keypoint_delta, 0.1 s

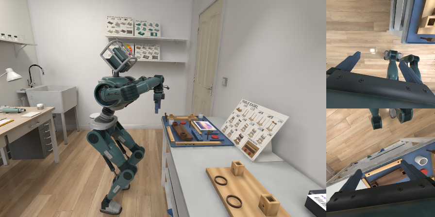R -27 323 1102, 0 100 0, 11 0 99, 110. L -27 379 1595, 0 100 0, -11 0 -99, 110. Base. Camera 514, 1 28 96, 100 -3 0

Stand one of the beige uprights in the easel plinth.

R500500500 L500500500 B503491515
